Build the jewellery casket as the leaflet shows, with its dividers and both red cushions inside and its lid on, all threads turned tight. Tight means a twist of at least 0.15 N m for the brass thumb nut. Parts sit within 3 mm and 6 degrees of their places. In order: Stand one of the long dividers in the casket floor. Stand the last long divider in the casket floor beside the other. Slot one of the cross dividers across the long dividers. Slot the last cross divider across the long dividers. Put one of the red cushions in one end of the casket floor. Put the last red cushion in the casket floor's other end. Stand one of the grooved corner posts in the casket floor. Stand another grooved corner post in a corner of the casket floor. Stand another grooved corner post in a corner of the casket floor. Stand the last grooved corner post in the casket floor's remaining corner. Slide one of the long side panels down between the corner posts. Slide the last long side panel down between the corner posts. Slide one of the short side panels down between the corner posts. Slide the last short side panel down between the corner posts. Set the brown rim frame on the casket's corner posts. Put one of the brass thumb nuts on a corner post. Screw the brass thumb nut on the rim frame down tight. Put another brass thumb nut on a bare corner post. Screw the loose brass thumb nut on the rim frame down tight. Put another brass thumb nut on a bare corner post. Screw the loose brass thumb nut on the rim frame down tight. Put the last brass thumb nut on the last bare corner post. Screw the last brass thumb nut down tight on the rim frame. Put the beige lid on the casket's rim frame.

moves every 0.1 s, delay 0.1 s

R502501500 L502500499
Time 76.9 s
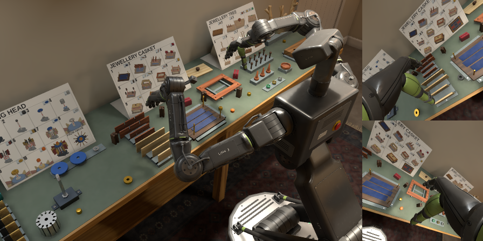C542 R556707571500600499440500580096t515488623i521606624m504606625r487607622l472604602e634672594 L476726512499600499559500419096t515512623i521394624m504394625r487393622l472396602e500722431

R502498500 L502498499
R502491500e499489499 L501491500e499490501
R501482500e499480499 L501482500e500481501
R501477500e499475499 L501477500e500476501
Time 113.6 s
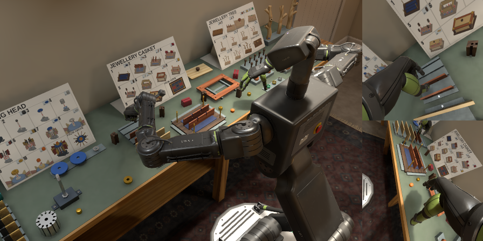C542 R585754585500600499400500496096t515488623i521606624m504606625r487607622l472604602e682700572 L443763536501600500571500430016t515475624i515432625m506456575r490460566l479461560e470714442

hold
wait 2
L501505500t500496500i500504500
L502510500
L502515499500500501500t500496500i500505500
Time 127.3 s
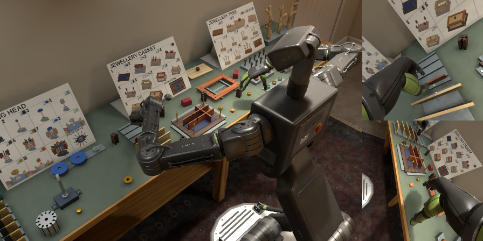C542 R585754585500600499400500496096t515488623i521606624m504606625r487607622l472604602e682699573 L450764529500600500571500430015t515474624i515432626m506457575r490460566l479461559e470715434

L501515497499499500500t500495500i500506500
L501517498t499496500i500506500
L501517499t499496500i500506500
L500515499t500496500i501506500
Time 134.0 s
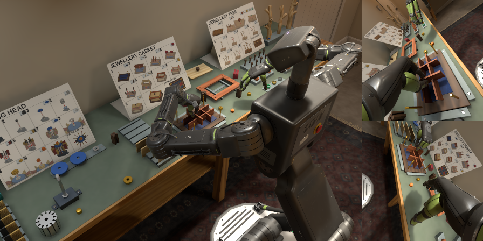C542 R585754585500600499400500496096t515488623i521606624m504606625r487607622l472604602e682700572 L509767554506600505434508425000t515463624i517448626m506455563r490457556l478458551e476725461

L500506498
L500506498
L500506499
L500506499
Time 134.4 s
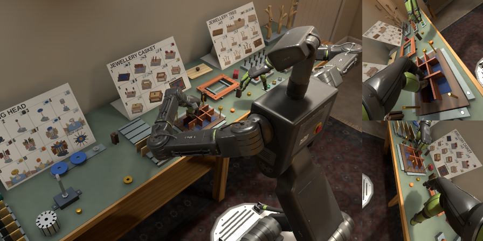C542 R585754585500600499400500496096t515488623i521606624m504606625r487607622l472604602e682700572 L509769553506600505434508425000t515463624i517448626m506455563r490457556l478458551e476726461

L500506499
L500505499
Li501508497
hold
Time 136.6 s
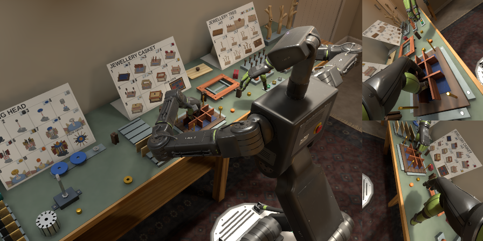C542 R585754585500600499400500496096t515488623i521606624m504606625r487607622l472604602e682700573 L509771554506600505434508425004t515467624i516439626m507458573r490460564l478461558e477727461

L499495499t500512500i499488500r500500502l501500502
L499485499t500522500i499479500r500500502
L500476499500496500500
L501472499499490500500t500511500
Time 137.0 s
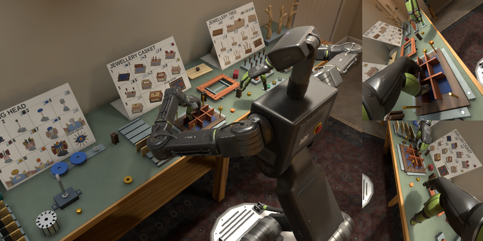C542 R585754585500600499400500496096t515488623i521606624m504606625r487607622l472604602e682700572 L509765554506600505436508423031t515485624i515421626m507456574r490460566l479461559e476725461

L500470500499485500500e492479497
L499469503499482501500
L499475511499482500500
L498487523499482500500
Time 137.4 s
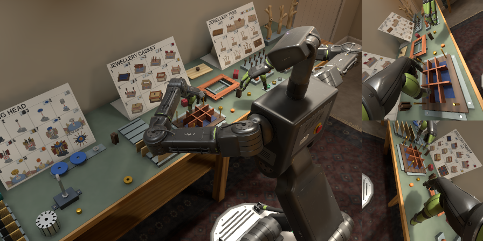C542 R585754585500600499400500496096t515488623i521606624m504606625r487607622l472604602e682700572 L508753556504600505457506410036t515489625i515418626m507456574r490460566l479461559e473717461

L497497532499482500500
L497500535499481501500
L496501534499481501500
L496501533499482500500
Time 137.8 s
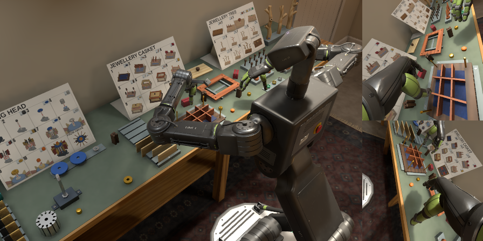C542 R585754585500600499400500496096t515488623i521606624m504606625r487607622l472604602e682700573 L506752573503600503487504401036t515489625i515418626m507456574r490460566l479461559e477715473

L496501533499482501500
L497501534499481501500
L497501534499481501500
L496501534499482501500
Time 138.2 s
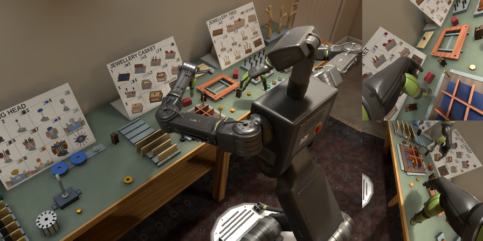C542 R585754585500600499400500496096t515488623i521606624m504606625r487607622l472604602e682700573 L505752586502600502511502401036t515489625i515418626m507456574r490460566l479461559e485713487

L496506529499482501500
L498517522499482501500e523498523
L499524513500482501500e519502518
L499527504500484501500
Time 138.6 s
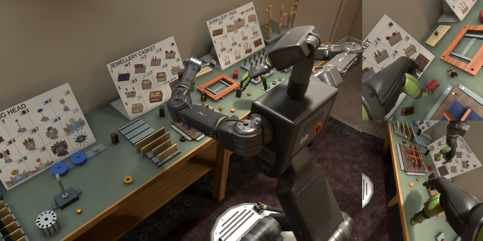C542 R585754585500600499400500496096t515488623i521606624m504606625r487607622l472604602e682699573 L504757596500600501538501407036t515488625i515418626m507456574r490460566l479461559e495712498

L500525499499488501500
L500520498499492500500
L500512499500496500500
L500506499
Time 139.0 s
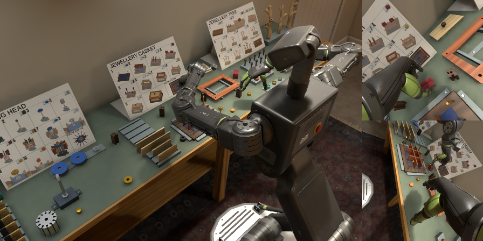C542 R585754585500600499400500496096t515488623i521606624m504606625r487607622l472604602e682700573 L503766597500600500549500413036t515488625i515418626m507456574r490460566l479461559e498716500

hold
hold
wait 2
R506500504 L499505498t500494500i500505500
R511499509 L498510497500499500500
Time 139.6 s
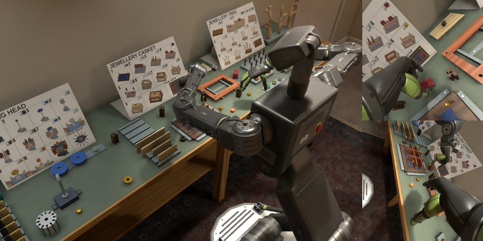C542 R586754586500600499400500496096t515488623i521606624m504606625r487607622l472604602e683699572 L503767597500600500549500413035t515487625i515419626m507456574r490460566l479461559e498717500

R513499510501501499500 L498515497i500505500
R510500508 L499517498500499500500t500496500i500506500
R506500504 L499517498t500496500i500506500
L499515498t500496500i500506500
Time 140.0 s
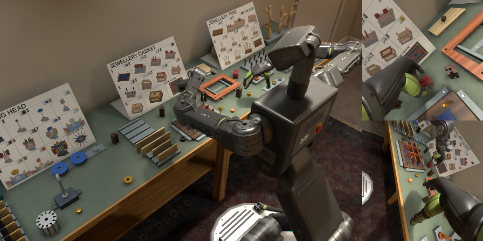C542 R590754590501600500400501497096t515488623i521606624m504606625r487607622l472604602e685696570 L503773596500600499551500414025t515481625i515427626m507456574r490460566l479461559e499720499

L500512498t500496500i500506500
L500509499t500495500i500506500
L500504499t500495500i500506500
Lt500495500i500506500
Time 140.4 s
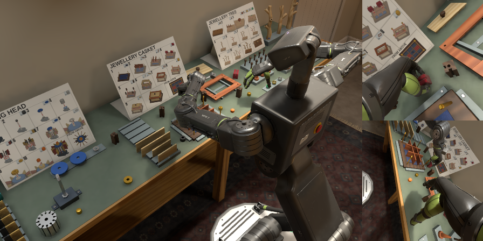C542 R590754590501600500400501497096t515488623i521606624m504606625r487607622l472604602e685696570 L503777596500600500551500414017t515476625i515433626m507456574r490460566l479461559e500722499

Lt500499499i500503499
Lt500495499i501507498m500500499r500500499l500500499
Lt500491498i501510497m500500497r500500497l500500497
L500499499t501490498i501508498l501500497
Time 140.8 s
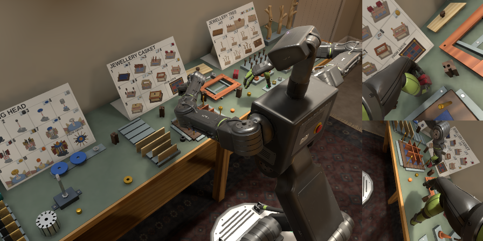C542 R590754590501600500400501497096t515488623i521606624m504606625r487607622l472604602e685696570 L503777596500600500551500414015t515476625i515435625m507456573r490460565l479461558e500722499

L500490499t501489498i501508498m500500497r500500497
L500479499t501490498m500500497r500500497l501499497
L499466499m500500497e493480501
L500457498m500500497r500500497l500500498e492475502
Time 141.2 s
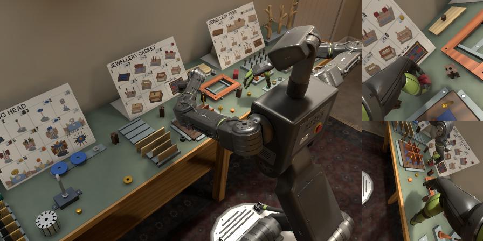C542 R590754590501600500400501497096t515488623i521606624m504606625r487607622l472604602e685696570 L503768596500600500551500414015t515475624i515435625m507456569r490460561l479460555e498718499

L500451498i501509498m500500497r500499497l500500498e494473503
L503452496500499500500e496475503
L517466486500497500500m500500497r500499497l500499498e494483498
L533483474500495500500e494493497
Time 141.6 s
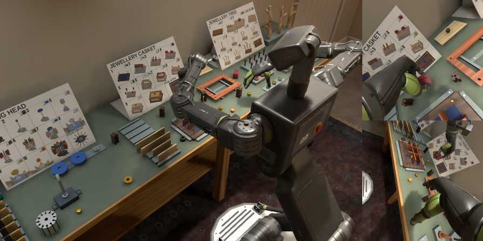C542 R590754590501600500400501497096t515488623i521606624m504606625r487607622l472604602e685696570 L506749594500600500552500415015t515475624i515435626m507456566r490459558l479460553e495709499

L540494468500493500500e496499497
L543499467499493500500m500499498r500499499l500499499e500502499
L543502466499494500500e504503503
L541505468499494500500e507505505
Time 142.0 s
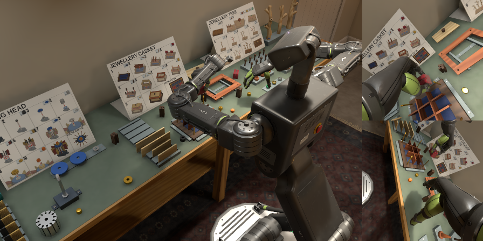C542 R590753590501600500400501497096t515488623i521606624m504606625r487607622l472604602e685696570 L524748580499600501560501420015t515475624i515435626m507455563r490458556l478459551e494709498

L529517477499494500500r499499499e508509505
L516529487499495500500
L506529494499497500500
L502521498499498499500
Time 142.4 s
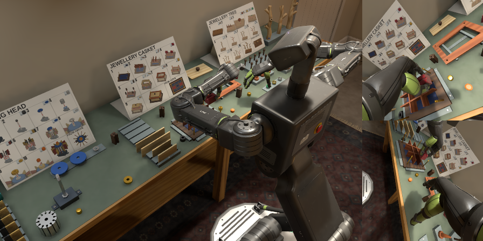C542 R590754590501600500400501497096t515488623i521606624m504606625r487607622l472604602e685696570 L532758574499600500566500425015t515475624i515435626m507455563r490457556l478458551e496715499

L500512499
L500505498500500500500
hold
hold
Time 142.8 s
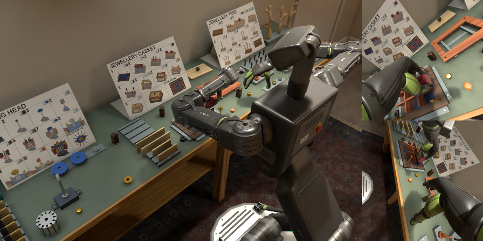C542 R590753590501600500400501497096t515488623i521606624m504606625r487607622l472604602e685696570 L532760574499600499566500425015t515475624i515435626m507455563r490457556l478458551e497717498

L500500499
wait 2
L499501500500499500500
L498503501500498500500
L499504501500498501500
L500505500
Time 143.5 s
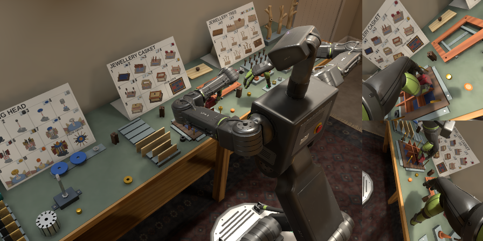C542 R590754590501600500400501497096t515488623i521606624m504606625r487607622l472604602e685696570 L532760575499600499568500427015t515475624i515435626m507455563r490457556l478458551e498717499

L500505499500500500500
L499506499
L499506499
L500506498
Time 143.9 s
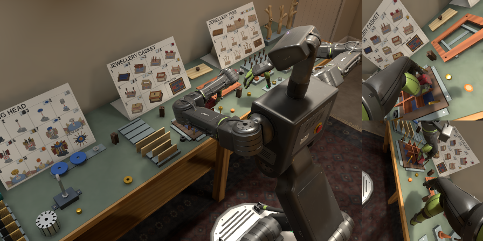C542 R590754590501600500400501497096t515488623i521606624m504606625r487607622l472604602e685696570 L532762575499600499568500427015t515475624i515435626m507455563r490457556l478458551e498718499

L500506498
L500506499
L500506499
L501506499
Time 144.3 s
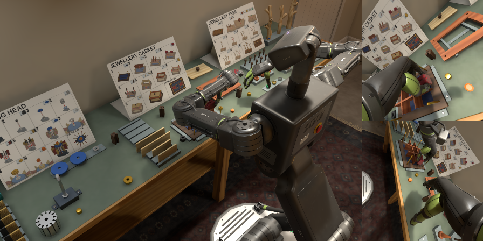C542 R590754590501600500400501497096t515488623i521606624m504606625r487607622l472604602e685696570 L532765575499600499568500427015t515475624i515435626m507455563r490457556l478458551e498719499

L500506499
L500506498
L500506498
L500506499
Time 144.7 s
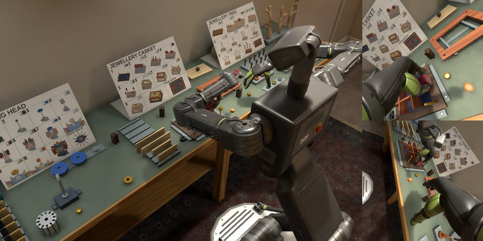C542 R590754590501600500400501497096t515488623i521606624m504606625r487607622l472604602e685696570 L532767575499600499568500427015t515475624i515435626m507455563r490457556l478458551e499721498

L500506499
L500506499
L500506499
L500506499e501497502
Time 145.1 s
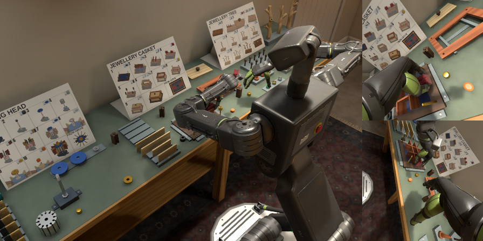C542 R590754590501600500400501497096t515488623i521606624m504606625r487607622l472604602e685696570 L532770575499600499568500427015t515475624i515435626m507455563r490457556l478458551e499722498

L500505498
L499505498
L500505498
L500503499
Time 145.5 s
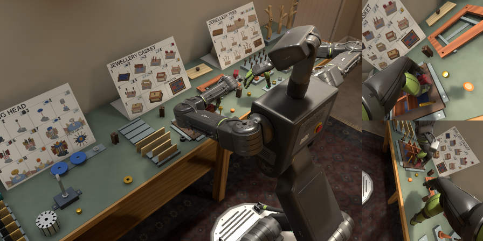C542 R590754590501600500400501497096t515488623i521606624m504606625r487607622l472604602e685696570 L532772575499600499568500427015t515475624i515435626m507455563r490457556l478458551e499722498

hold
hold
hold
hold
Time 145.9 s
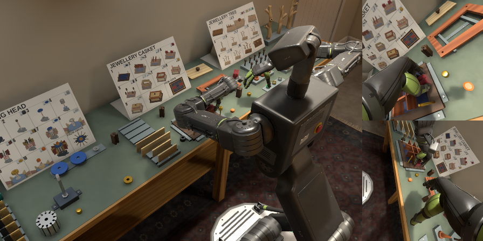C542 R590754590501600500400501497096t515488623i521606624m504606625r487607622l472604602e685696570 L532772575499600499568500427015t515475624i515435626m507455563r490457556l478458551e499722498

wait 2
Lt500495499i501505499
Lt500499500i500501500
Lt500502500i500498500
Lt500504500i500496500
Lt500506500i500492500m500500502r500501502l500501501
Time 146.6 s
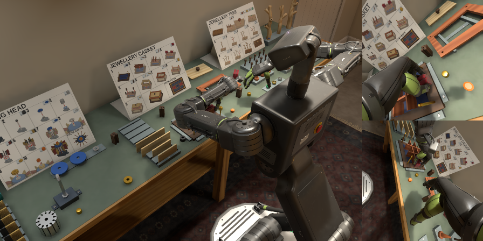C542 R590754590501600500400501497096t515488623i521606624m504606625r487607622l472604602e685696570 L532772575499600499568500427019t515478625i515433626m507455563r490457556l478458551e499722498

Lt500504500i500494500m500501506r500501504l500501503
Lt500501500
Lt500498500m499500506r500501506l501501505
Lm499500506
